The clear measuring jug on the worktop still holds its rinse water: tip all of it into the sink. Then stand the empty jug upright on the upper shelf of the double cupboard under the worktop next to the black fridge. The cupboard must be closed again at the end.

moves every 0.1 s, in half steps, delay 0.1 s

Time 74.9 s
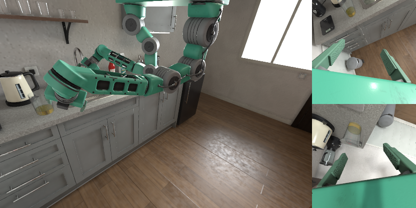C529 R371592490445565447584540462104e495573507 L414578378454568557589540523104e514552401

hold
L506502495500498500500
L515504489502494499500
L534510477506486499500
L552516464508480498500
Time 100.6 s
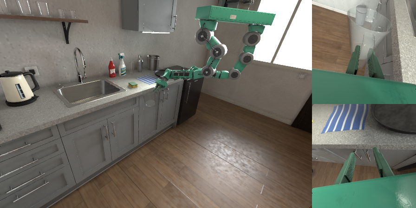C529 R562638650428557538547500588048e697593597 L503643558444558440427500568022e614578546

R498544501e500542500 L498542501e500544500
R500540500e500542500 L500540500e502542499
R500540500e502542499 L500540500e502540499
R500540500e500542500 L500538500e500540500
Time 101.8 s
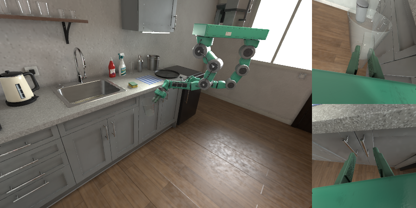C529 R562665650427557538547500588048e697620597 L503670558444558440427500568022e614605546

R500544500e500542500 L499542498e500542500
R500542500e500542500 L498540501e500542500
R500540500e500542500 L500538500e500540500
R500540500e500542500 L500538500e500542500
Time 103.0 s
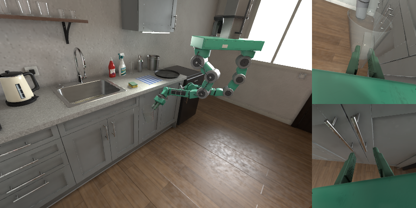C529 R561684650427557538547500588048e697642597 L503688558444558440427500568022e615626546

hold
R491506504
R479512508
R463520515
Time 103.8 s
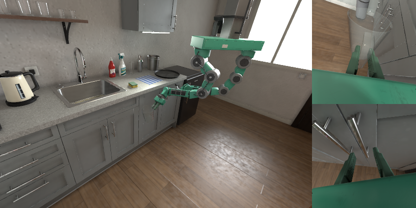C529 R551690655427557538547500588048e687640601 L503688558444558440427500568022e615626546

R468514517
R476510514
R484506508
R493502503
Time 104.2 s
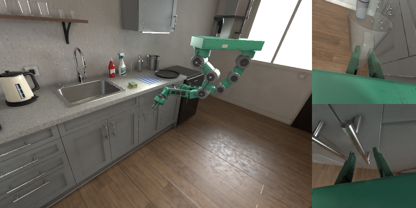C529 R544692658427557538547500588048e678637604 L503688558444558440427500568022e615626546

hold
hold
R499502498500500500460
R499500498500500500460
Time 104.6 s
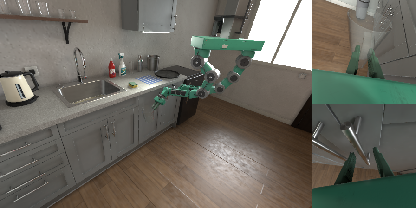C529 R544693659427557538547500588048e677636604 L503688558444558440427500568022e615626546

R500500500500500500460
R500500500
hold
R500500500500500500460
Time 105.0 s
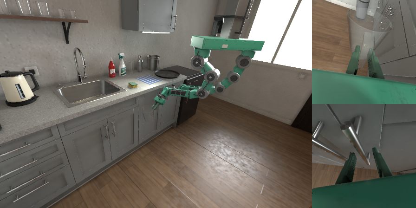C529 R544693659427557538547500588042e677636604 L503688558444558440427500568022e615626546

R500500500500500500462
hold
hold
hold
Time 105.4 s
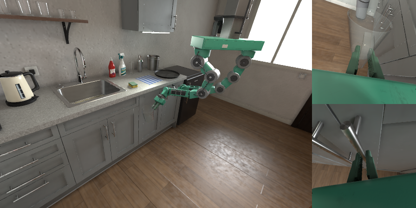C529 R544693659428557538547500588012e677636604 L503688558444558440427500568022e615626546

hold
hold
hold
hold
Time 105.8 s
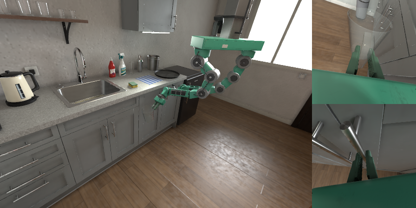C529 R544693659428557538547500588012e677636604 L503688558444558440427500568022e615626546

hold
hold
R497500499
hold
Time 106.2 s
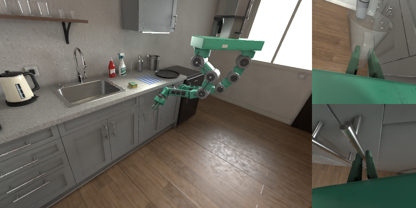C529 R544693659428557538547500588012e677636604 L503688558444558440427500568022e615626546

hold
R503500492500498500500
R509500487500496500500
R523498478500492500500
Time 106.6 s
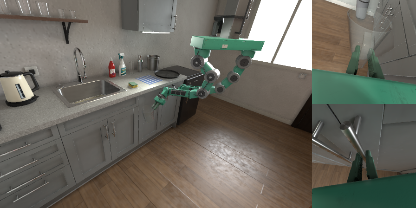C529 R545693658427557538546500589012e678637604 L503688558444558440427500568022e615626546

R536498469500488500500 L501500497
R555498458500484500500 L510504502498504501500
R573498452500482500500 L522510509499510503500
R585498451500480500500e553514481 L537518522500518504500e525504464
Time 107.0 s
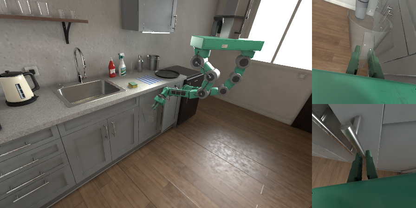C529 R552693652424557531538500593012e686640601 L504689559443557441428500570022e615626546

R593498454500478500500e595512466 L549524534500526504500e530508446
R597498461500476500500e593510463 L558528548500532504500e523504432
R597500467500476500500e588506461 L565532553500534504500e507500421
R600500477500478500500e576498459 L569534556499536507500
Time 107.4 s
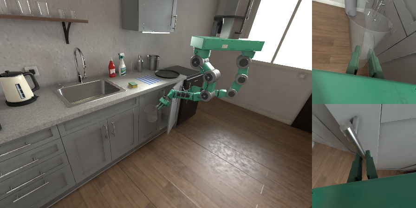C529 R572693642420557517520500598012e706642594 L515694567431556454443498582022e620626535

R601500483499478498500 L569534556499536507500
R602500491499478498500 L571534557501538506500
R603500498499478498500 L570534560501538506500
R602500505499478498500 L570534560501536506500
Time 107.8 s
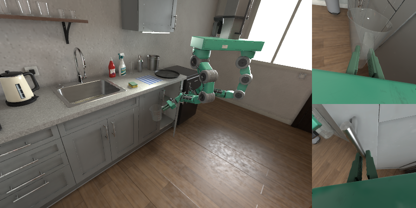C529 R594692638418557502502500600012e721641585 L529701579418552474467496594022e613624519

R604500513499478498500 L571534561501536506500
R601500521499480498500 L572532563500536504500
R600500528499480498500 L571530566500538504500
R599500535499478498500 L570522573501538506500
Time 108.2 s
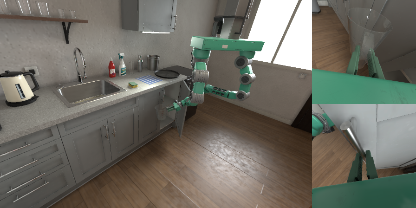C529 R616692638419557487484500599012e724639574 L544708591413548497494495600022e592625515

R597500540501478497500 L567514577499536507500
R596502548501480497500 L564506585499536507500
R592502554501480497500 L562500588500538504500
R586502559501480497500 L562496588500538504500
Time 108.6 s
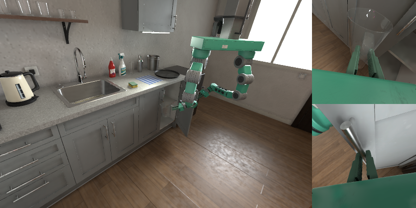C529 R637692644422556472467500594012e715639573 L558711607413544521521496598022e578629524

R574502558501482497500 L560494589501538506500
R553502550503488496500 L561494591501536506500
R530502539503494496500 L560494589501536506500
R510502526501498497500 L560494589501538506500
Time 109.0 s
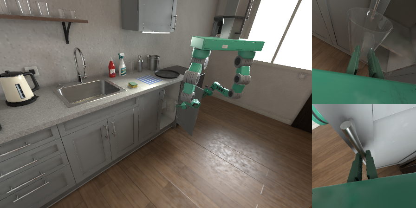C529 R652692653427557462454500589012e709641583 L572710625420541544547497588022e576632532

L558494585501538506500
L556494580501534506500
L550494572501530506500
L535494554502522504500
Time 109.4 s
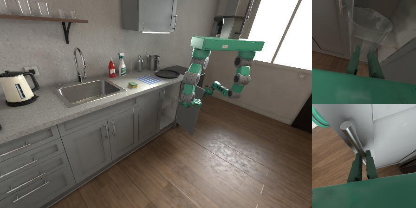C529 R654692654427557461453500588012e708641586 L584709641432538563568500574022e579634537

L519494535501514502500
L504496518501508502500
hold
L494498507
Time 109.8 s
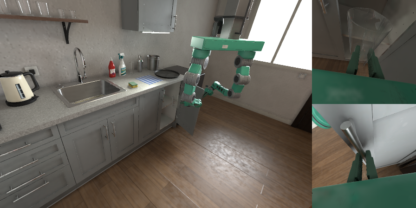C529 R654692654427557461453500588012e708641586 L589709647438537569574500567022e580635539

hold
hold
hold
hold
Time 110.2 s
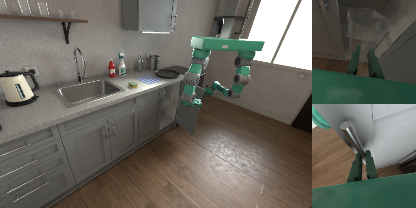C529 R654692654427557461453500588012e708641586 L589709647438537569574500567022e580635539

L493494508503500501500
L490494511
L489496510
hold
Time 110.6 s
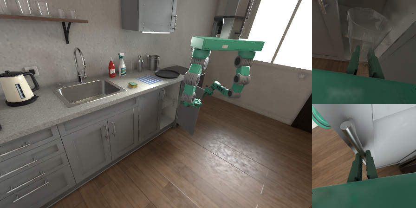C529 R654692654427557461453500588012e708641586 L588709648438537569574500567022e581635539

hold
hold
L488498517
L476500534
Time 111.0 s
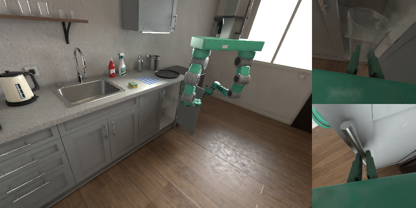C529 R654692654427557461453500588012e708641586 L588709648438537569574500567022e581635539

L460504556
L448508573
L438510585
L433510592
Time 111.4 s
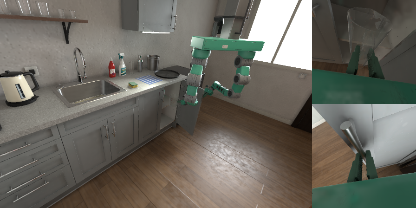C529 R654692654427557461453500588012e708641586 L580711659438537569574500567022e587637541

L431512593
L432512594
L432510594
L434510593
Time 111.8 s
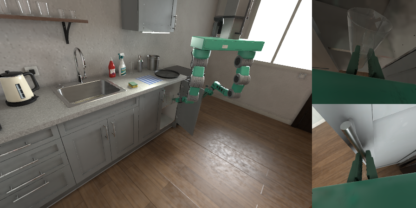C529 R654692654428557461453500588012e708641586 L566714678438537569574500567022e594640553

L433510592
L436512588
L441516577
L449518564
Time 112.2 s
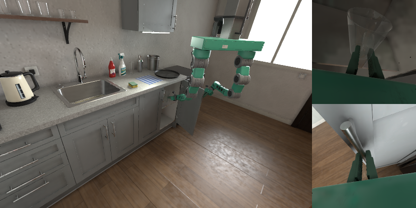C529 R654692654428557461453500588012e708641586 L553717695438537569574500567022e595640572

L462520547
L473518533
L484518518
L490514511
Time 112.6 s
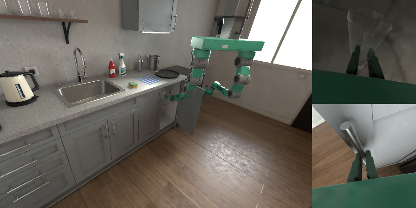C529 R654692654428557461453500588012e708641586 L546722703438537569574500567022e592638586

L494508507
L494502507
L495502504
hold
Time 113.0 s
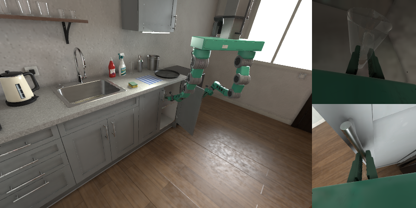C529 R654692654428557461453500588012e708641586 L546723704438536569574500567022e592637590

hold
L495502504499498498534
hold
L495502503500500500500
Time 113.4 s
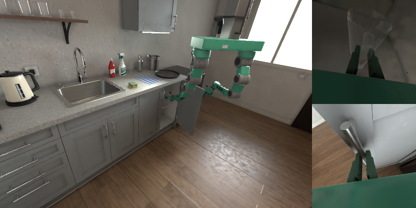C529 R654692654428557461453500588012e708641586 L546723704437536569574500568022e592637591

hold
hold
L495500504
hold
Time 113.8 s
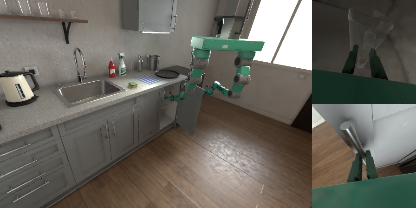C529 R654692654428557461453500588012e708641586 L546724704437536569574500567035e592637591

hold
hold
hold
L499496503
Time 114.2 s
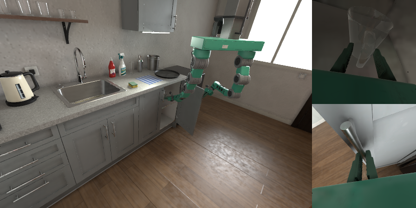C529 R654692654428557461453500588012e708641586 L546724704437537569574500567056e592637591

L505494496
L514490482
L524486471
L535484457499500498500
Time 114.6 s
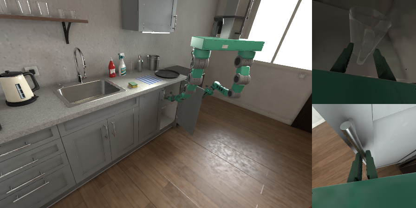C529 R654692654428557461453500588012e708641586 L549723701437537569574500567056e593638587

L543484446496500497500
L547484436496500495500
L553484426493498494500
L556488418492498493500
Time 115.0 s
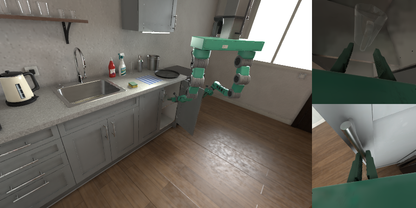C529 R654692654428557461453500588012e708641586 L560720687439541568574499567056e595641570

L557488415491498491500
L555488416489498492500
L558488417489498492500
L556490418491498491500
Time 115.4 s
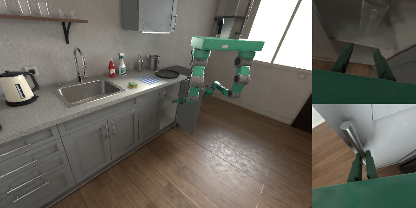C529 R654692654427557462453500588012e708641586 L573718668441550563573500568056e593639551

L552490422492498493500
L542492438493498494500
L529494458494498496500
L513496481496498497500
